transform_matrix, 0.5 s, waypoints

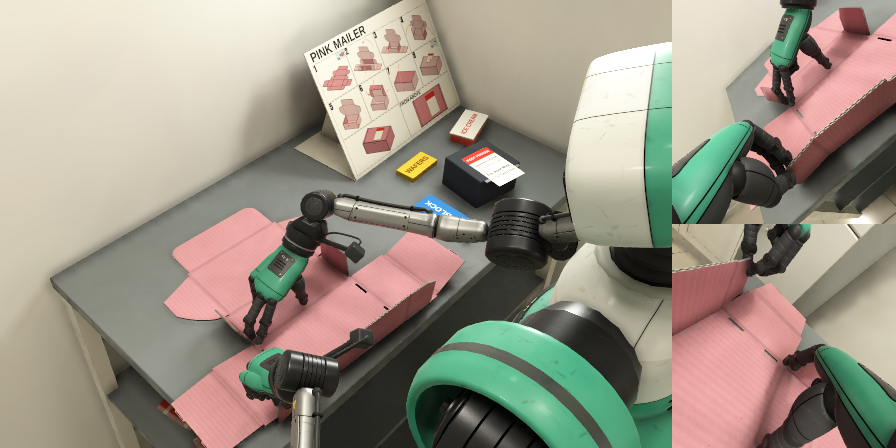R 532 19 25, 6 2 -100, -1 100 2, 96, tips 15 -12 123, 23 105 125, 7 106 125, -10 40 66, -21 39 59. L 384 149 65, -1 -2 -100, -98 18 1, 0, tips 16 -40 123, 23 -54 125, 7 -51 124, -10 -43 56, -22 -41 51. Base. Camera -92 545 983, 50 -54 -67, -73 -68 0
right matrix: -0.998 -0.006 0.060 0.532 -0.004 1.000 0.024 0.019 -0.060 0.024 -0.998 0.025; gripper: 0.096; thumb: 0.015 -0.012 0.123; index: 0.023 0.105 0.125; middle: 0.007 0.106 0.125; ring: -0.010 0.040 0.066; little: -0.021 0.039 0.059
left matrix: -0.181 -0.983 -0.014 0.384 -0.983 0.181 -0.021 0.149 0.023 0.010 -1.000 0.065; gripper: 0.000; thumb: 0.016 -0.040 0.123; index: 0.023 -0.054 0.125; middle: 0.007 -0.051 0.124; ring: -0.010 -0.043 0.056; little: -0.022 -0.041 0.051
base: 0.000 0.000 0.000

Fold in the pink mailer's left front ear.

right matrix: -0.995 0.073 0.062 0.516 0.074 0.997 0.018 0.005 -0.060 0.023 -0.998 0.027; index: 0.023 0.106 0.125; middle: 0.007 0.107 0.125; ring: -0.010 0.041 0.066
left matrix: -0.183 -0.983 -0.019 0.383 -0.983 0.184 -0.023 0.150 0.026 0.014 -1.000 0.064; thumb: 0.017 -0.079 0.099; index: 0.018 -0.029 0.111; middle: 0.005 -0.037 0.116; ring: -0.010 -0.043 0.055; little: -0.021 -0.041 0.051
